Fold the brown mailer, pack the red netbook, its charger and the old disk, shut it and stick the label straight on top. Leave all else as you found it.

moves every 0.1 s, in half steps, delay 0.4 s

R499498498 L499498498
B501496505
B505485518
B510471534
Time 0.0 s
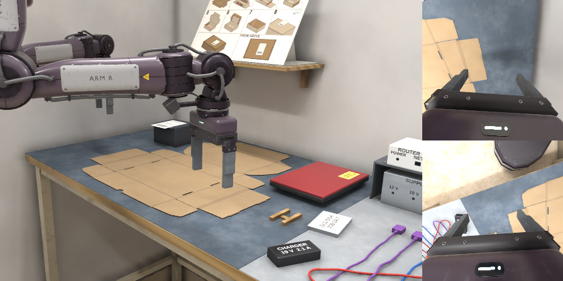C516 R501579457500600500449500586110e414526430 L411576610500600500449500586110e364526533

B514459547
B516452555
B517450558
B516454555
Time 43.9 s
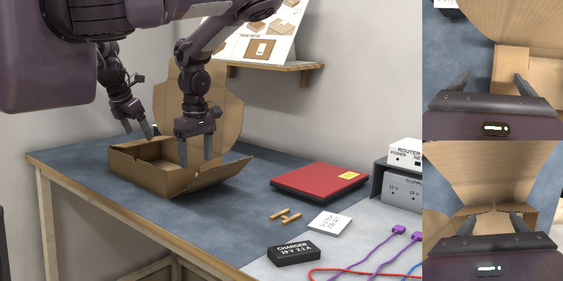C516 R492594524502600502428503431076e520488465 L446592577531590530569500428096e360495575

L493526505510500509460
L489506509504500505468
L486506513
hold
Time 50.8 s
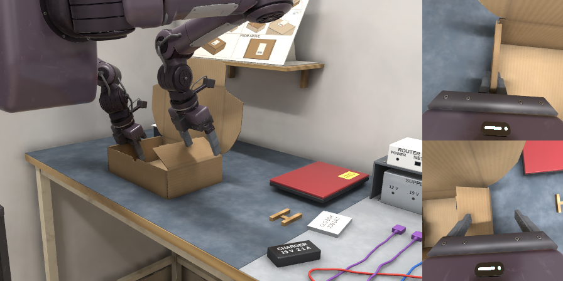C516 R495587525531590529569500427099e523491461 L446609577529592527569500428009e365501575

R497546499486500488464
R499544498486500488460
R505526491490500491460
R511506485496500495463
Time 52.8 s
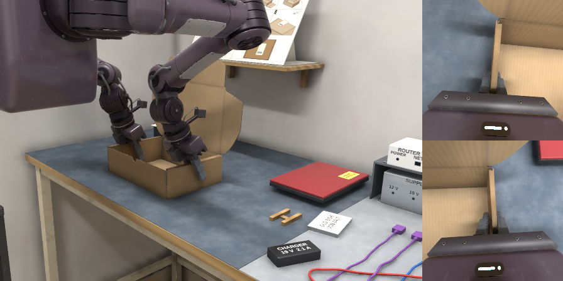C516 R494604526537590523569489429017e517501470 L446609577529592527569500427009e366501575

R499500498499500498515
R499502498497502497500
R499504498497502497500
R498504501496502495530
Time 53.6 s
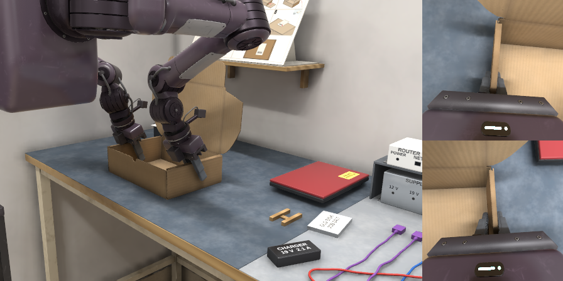C516 R494605526540589521568486428034e515502473 L446609577529592527569500427009e366501575

R508498488
R504496494
hold
hold
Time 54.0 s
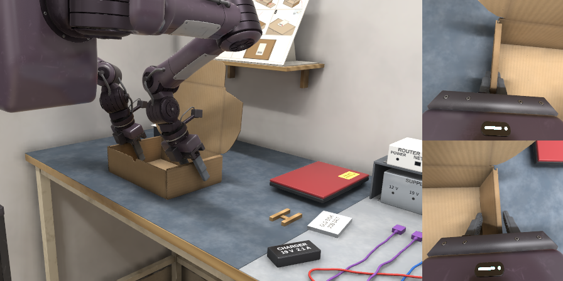C516 R495605526543589516567481429032e512503475 L446609577529592527569500427009e366501575

hold
R501510497501500502497
R499518498507500506500
R499522498507500506497
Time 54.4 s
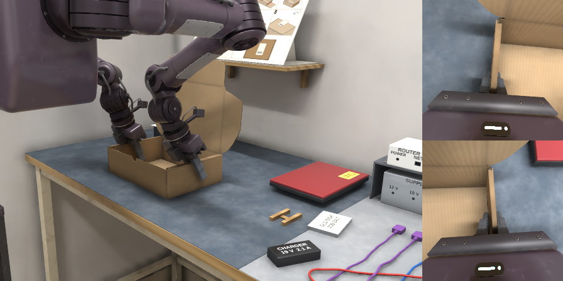C516 R495604525541589518568483428016e514502473 L446609577529592527569500427009e366501575

R499530498505500507497
R499534498504500505497
R499536498502502504500
R500532496498502501497
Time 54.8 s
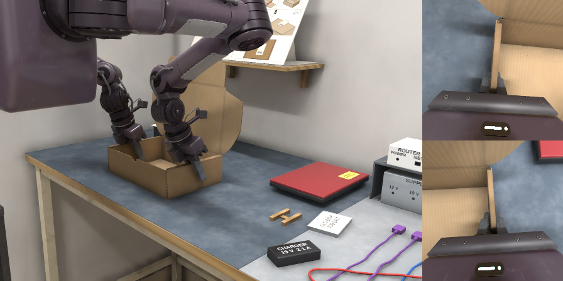C516 R495605526536590525569493428012e518502468 L446609577528592527569500427009e366501575

R498530496498500501500
hold
R499522498500500500507
hold
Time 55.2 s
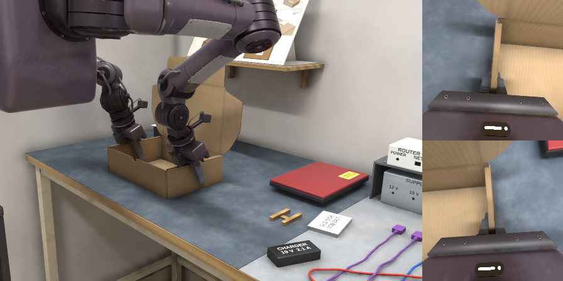C516 R494608526531590529568500427010e520503465 L446609577528592527569500427009e366501575

hold
hold
hold
L500500500
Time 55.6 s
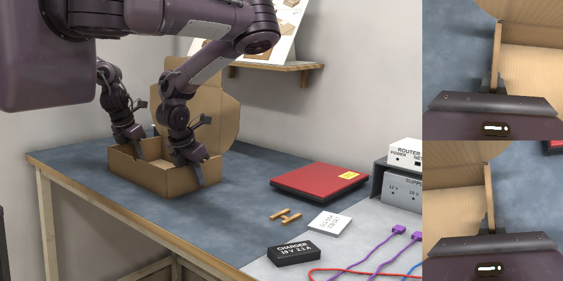C516 R494608526531591528568499427009e520504465 L446609577528592527569500427009e366501575

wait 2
R502504499505500496520 L500494500502500499520
R502490499 L500486500502500499521
R503476501 L500476500
R501462497 L497464497
R489434489 L491436489
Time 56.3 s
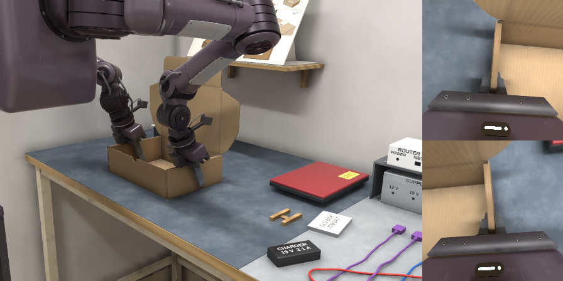C516 R494609526529592527568500427010e520504464 L446609577528592527569500427009e366501575

R484410483e507450495 L486412482
R486404478499496498500e506442489 L485406476500498500500
R498414475497492499500e513450473 L489414470498492501500
R528440469493482499500e524460444 L507440454494482502500
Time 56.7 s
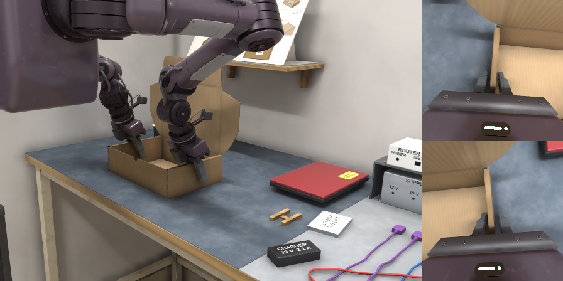C516 R494603525531591528568500427030e522499463 L445603577529592527569500427030e361498575

R559468460488470498500e532470417 L525468435491472504500
R581488455487460499500 L542492419489462505500
R591500453485456500500 L549504410487456505500e639488500
R591504459484454498500 L547508406484454504500e645474483
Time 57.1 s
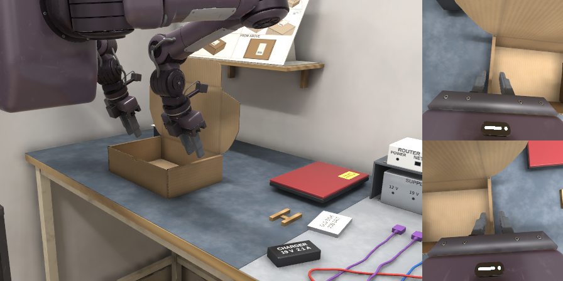C516 R493583521530591529572498431030e525488456 L443583571528592528572499430030e360491575

R587502470486454497500 L544508408484452504500e638466468
R582502489486454497500 L543508410486452504500e632462453
R577506513485454495500 L543508410486454504500e612482451
R571510540483456496500 L545508410484454504500e599498446
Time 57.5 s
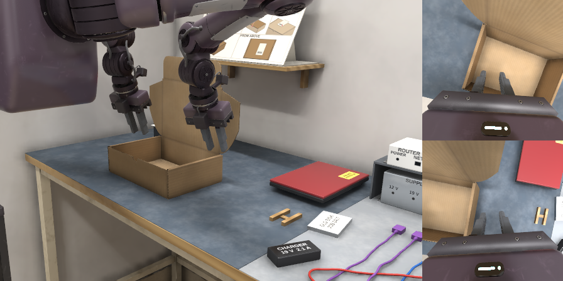C516 R511581512522594527589491456030e531485433 L452582554518595525589496454030e388487575

R568510563484456498500 L547510411484454504500e584502447
R565510572486456497500 L547508411486454502500e576498442
R563510573486458497500 L545508410486454502500e566506444
R554508566488464496500 L538506419486460504500e553506450
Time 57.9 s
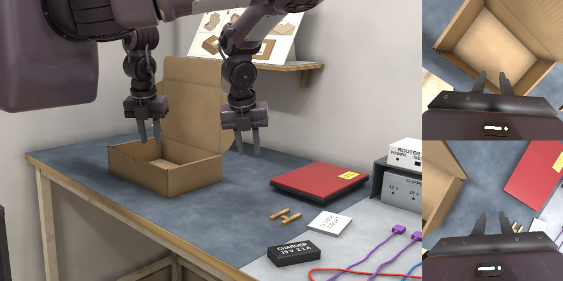C516 R530582512516596523599486491030e531484432 L463584533506598519599496489030e414483564

R546506557490468496500 L532504432488466503500e539508460
R533502543494476496500 L523502451492476501500e527510471
R518502527497486497500 L513502469496486500500
R507500512499494498500 L506500484497492499500
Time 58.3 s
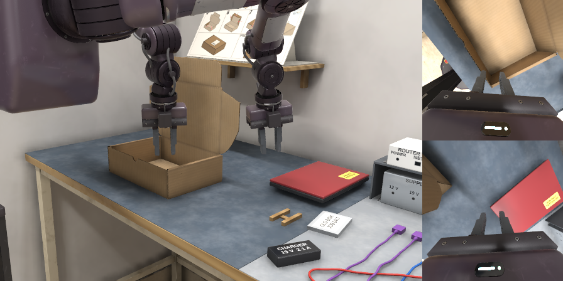C516 R545585528510598516596486524030e526485452 L474586514499600509597499524030e429483552

R501498502
hold
L496500500
hold
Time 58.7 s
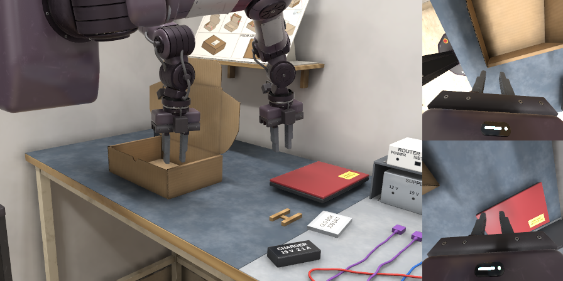C516 R551586536510599512591486540030e522487462 L479587505496600504592502540030e434485547

hold
hold
L496500502
hold
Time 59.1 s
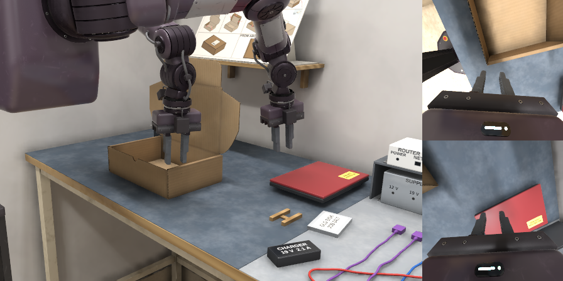C516 R552586536510599513591486540030e522487462 L479587505496600503591502540030e434485547

hold
L496498500
hold
B501498501
B503493504
B505485508
B508476513
B511468517
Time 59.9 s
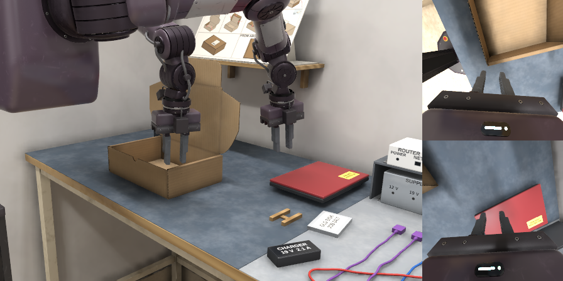C516 R552586536510599513591486540030e522487462 L479587505496600503591502541030e434485548

B514462520
B516457523
B518452527
B519448529
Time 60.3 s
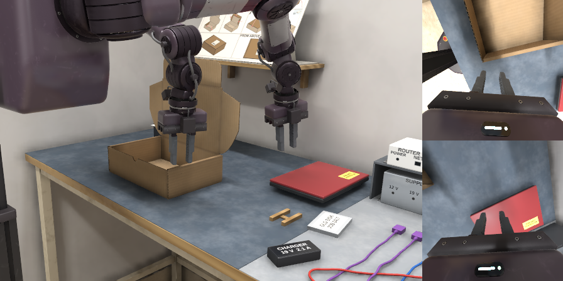C516 R557586538510599513589485543030e531487462 L486587504497600503590502544030e439485545

B521445531
B522443532
B522442532
B521442531
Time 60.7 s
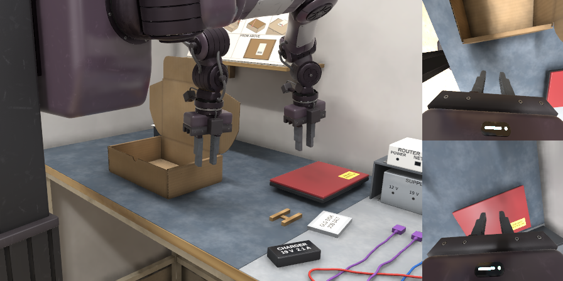C516 R571586542509599514585486550030e550487464 L503587502496600503586502551030e452485539

B521444531
B520446530
B519450528
B517455525
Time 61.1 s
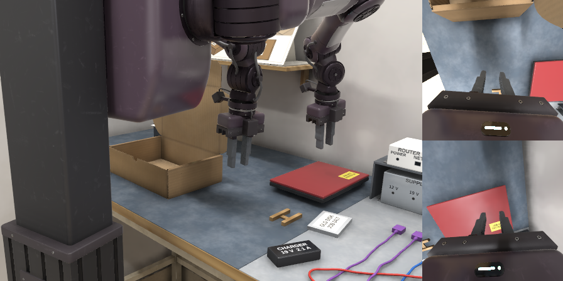C516 R585587547507599515581486557030e568487467 L520587501496600503581502558030e465485534

B515460522
B512466518
B510473514
B507481511
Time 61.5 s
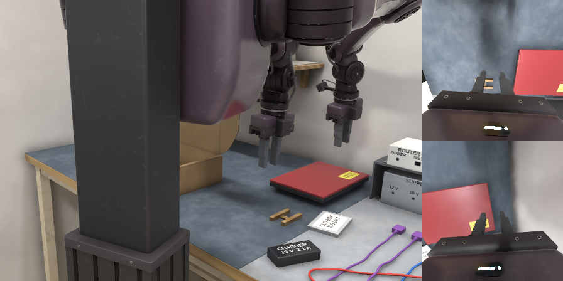C516 R600587554506599515575486565030e594487474 L540587502495600502575502566030e484485530

B504489507
hold
hold
hold
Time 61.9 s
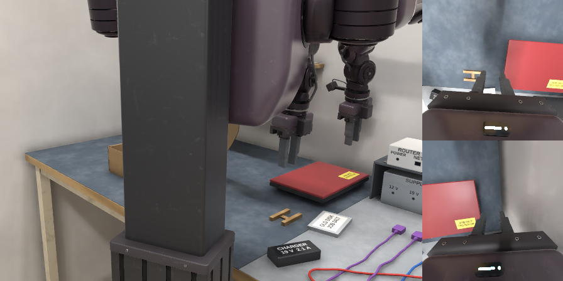C516 R608587558505599516571486569030e605487478 L550587503495600502572502569030e492485528

hold
hold
hold
hold
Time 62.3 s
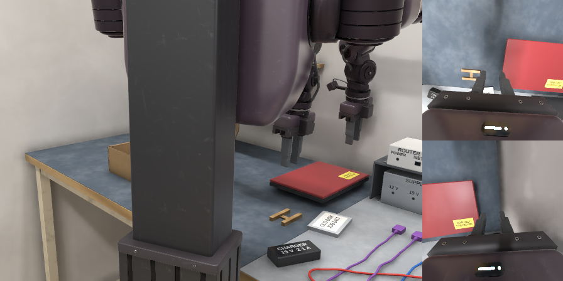C516 R607586559505599516571485569030e606487479 L550587504496600502572502570030e492485528

hold
R492524497e493528509 L494526500
R491550495e489548511 L494552500503500501500
R493558494e488546514 L496556500
